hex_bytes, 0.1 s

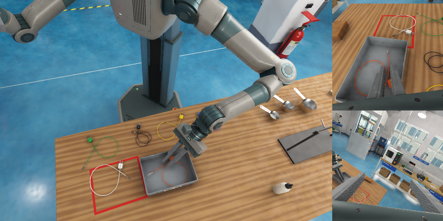R -466 307 410, 57 13 -81, -75 -32 -58, 128. L 53 751 222, -54 74 -39, -59 -1 81, 14. Camera 780, 5 85 53, 100 -6 0

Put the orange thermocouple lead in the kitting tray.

800800800800800800000800800800800800800DD6
